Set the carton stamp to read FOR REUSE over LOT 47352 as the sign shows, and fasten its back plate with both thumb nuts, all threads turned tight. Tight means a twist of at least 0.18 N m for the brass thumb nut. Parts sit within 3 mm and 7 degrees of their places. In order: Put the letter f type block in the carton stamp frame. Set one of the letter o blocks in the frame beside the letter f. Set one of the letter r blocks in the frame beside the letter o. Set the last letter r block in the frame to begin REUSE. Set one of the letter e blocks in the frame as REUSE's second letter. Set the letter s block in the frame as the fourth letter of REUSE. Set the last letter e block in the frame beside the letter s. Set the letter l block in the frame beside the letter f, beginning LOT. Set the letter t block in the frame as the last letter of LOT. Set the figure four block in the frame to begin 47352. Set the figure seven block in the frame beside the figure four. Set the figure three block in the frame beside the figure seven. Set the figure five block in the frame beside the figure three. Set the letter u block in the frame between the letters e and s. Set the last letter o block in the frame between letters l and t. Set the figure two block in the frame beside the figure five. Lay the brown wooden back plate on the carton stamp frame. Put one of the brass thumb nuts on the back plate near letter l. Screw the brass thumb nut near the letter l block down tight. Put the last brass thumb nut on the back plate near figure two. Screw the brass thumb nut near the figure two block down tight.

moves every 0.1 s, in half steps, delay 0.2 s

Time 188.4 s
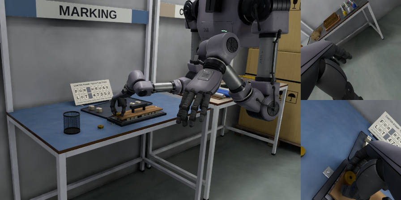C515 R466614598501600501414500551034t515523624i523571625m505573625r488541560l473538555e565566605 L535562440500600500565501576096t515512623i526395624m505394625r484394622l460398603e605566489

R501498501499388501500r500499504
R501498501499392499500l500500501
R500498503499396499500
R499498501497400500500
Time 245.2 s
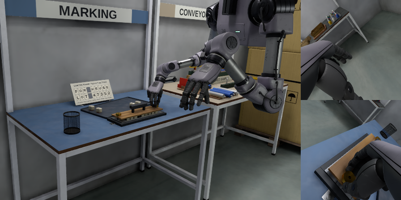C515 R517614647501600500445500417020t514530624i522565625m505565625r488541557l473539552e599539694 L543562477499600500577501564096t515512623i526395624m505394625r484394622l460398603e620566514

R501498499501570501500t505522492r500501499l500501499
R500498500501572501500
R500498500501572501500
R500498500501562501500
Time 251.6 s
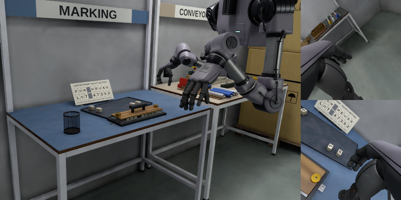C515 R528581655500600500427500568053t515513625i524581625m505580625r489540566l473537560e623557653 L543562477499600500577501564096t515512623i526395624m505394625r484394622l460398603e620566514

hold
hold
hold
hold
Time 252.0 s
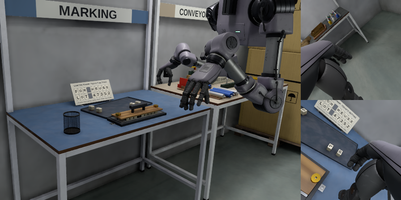C515 R528581655500600500427500568053t515513625i524581625m505580625r489540566l473537560e623557653 L543562477499600500577501564096t515512623i526395624m505394625r484394622l460398603e620566514

done
